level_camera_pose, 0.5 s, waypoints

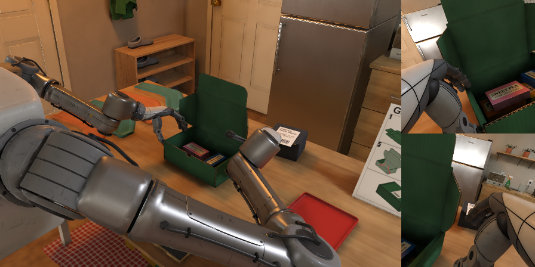R 187 591 917, -12 86 50, 59 -34 73, 75, tips 11 5 134, 25 97 136, 6 97 136, -11 97 131. L -73 629 1066, 47 88 -4, -67 33 -67, 75, tips 11 -6 134, 25 -97 136, 6 -97 136, -12 -98 132. Base. Camera 700, 1 50 86, 100 -3 0
R547648479488586550559466573075t500500500i500500500m500500500r500500500 L482657517547588496433533433075t500500500i500500500m500500500r500500500 B500500500

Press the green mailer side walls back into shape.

R535652478489587549559466573076t500501500 L482658517547588496433532433074t500500499i499504500m501498500
